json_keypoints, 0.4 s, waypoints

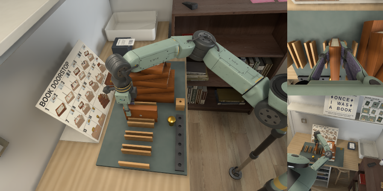R 750 181 949, 1 0 -100, 35 -94 0, 25. Base. Camera 424 522 1570, 37 -53 -76, -88 -47 -10
{"arm": {"points": [749.3, 180.8, 1068.7, 742.3, 202.7, 948.7, 758.1, 160.1, 948.7]}, "base": [0.0, 0.0, 0.000]}

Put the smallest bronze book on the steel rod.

{"arm": {"points": [729.1, 138.3, 1193.9, 750.7, 187.7, 1086.2, 754.0, 168.9, 1080.1]}}
